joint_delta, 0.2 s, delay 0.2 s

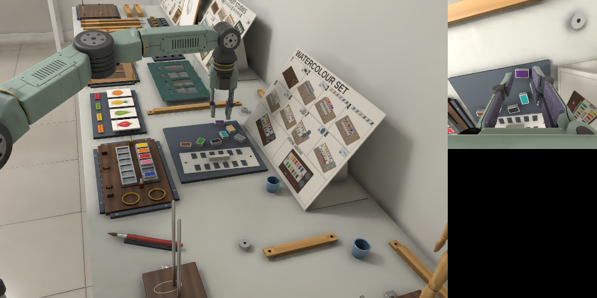R joints -51 99 97 49 78 91 -76, 835 305 58, 0 0 -100, 98 -21 0, 35. Torso joints 568. Base. Camera 460 -692 667, 30 76 -58, 94 -32 7

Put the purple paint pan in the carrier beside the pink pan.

R497486507509507484495500 B500500500
